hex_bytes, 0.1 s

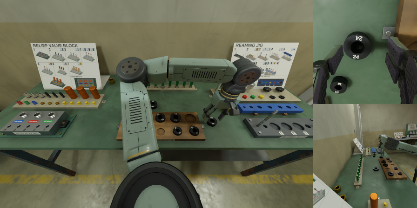R 281 418 311, -1 100 0, -100 -1 -1, 67. Base. Head 0 46. Camera 475, 0 72 69, 100 0 0

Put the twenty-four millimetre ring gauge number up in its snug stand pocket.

7FD7F380080381480F721800800800800800
